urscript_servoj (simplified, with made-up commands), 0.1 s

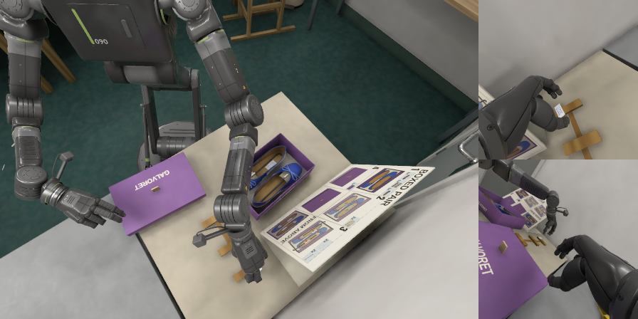R joints 34 22 -35 86 87 -48 -54, 518 0 133, 21 54 -82, 29 76 58, 46, tips 15 16 124, 24 78 125, 6 78 126, -10 40 66, -21 39 59. L joints 44 28 -24 66 14 -67 46, 645 375 86, 11 -7 -99, -83 -56 -5, 51, tips 15 -14 125, 24 -80 125, 6 -80 126, -10 -40 66, -21 -39 60. Torso joints 351. Base. Camera 689 354 902, -42 1 -91, -1 100 1
right: servoj([0.5940, 0.3790, -0.6087, 1.4941, 1.5267, -0.8380, -0.9393])
right: rq_move(132)
right: set_thumb([0.015, 0.016, 0.124])
right: set_index([0.024, 0.078, 0.125])
right: set_middle([0.006, 0.078, 0.126])
right: set_ring([-0.010, 0.040, 0.066])
right: set_little([-0.021, 0.039, 0.059])
left: servoj([0.7740, 0.4876, -0.4160, 1.1433, 0.2445, -1.1714, 0.8052])
left: rq_move(120)
left: set_thumb([0.015, -0.014, 0.125])
left: set_index([0.024, -0.080, 0.125])
left: set_middle([0.006, -0.080, 0.126])
left: set_ring([-0.010, -0.040, 0.066])
left: set_little([-0.021, -0.039, 0.060])
set_torso([0.351])
set_base([0.000, 0.000, 0.0000])

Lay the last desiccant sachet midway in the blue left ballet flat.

right: servoj([0.5935, 0.3796, -0.6086, 1.4950, 1.5268, -0.8381, -0.9392])
right: rq_move(131)
right: set_middle([0.006, 0.077, 0.125])
right: set_little([-0.022, 0.039, 0.059])
left: servoj([0.8182, 0.4640, -0.3996, 1.0014, 0.2035, -1.1597, 0.8630])
left: set_index([0.024, -0.079, 0.126])
set_base([0.000, 0.000, 0.0002])
